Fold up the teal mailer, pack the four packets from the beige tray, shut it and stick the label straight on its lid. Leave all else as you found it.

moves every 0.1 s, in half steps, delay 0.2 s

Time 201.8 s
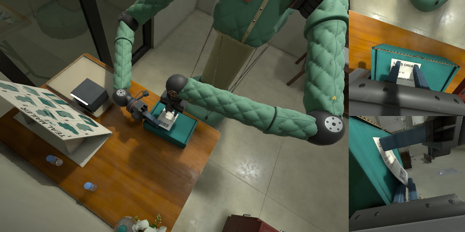C563 R504680330582504443504400499009e455671488 L518686349500600500589500454034e637616309

R451480525515478523500e455432479
R472480563514480521500e456438513 L504494501
R511490581509490515500e469462547 L503474503
R540496587505498509500e481480565 L491462480
R550494591502500507500e486484568 L472466442
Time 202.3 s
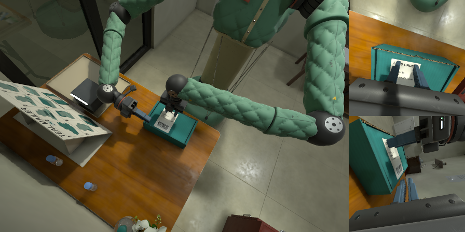C563 R494677335587521455519402490009e445657485 L519686349500600500589500454034e637615309

R549498589502498507500e488484565 L460488416
R552502586503498505500e491482562 L456510408
R559510571503500505500e496488546 L467520432
R570522554503500505500e501500527 L485518470
R568538524505498509500 L498514493
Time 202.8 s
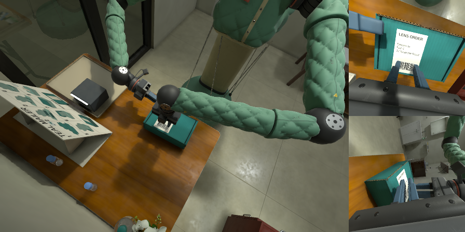C563 R507678358585528457525404487009e440650505 L510683331500600501589500454034e634612309

R545550485506498515500 L504512501
R527544470506500515500 L508508509
R511524483 L515506523
R501504496 L519506536
L523506544
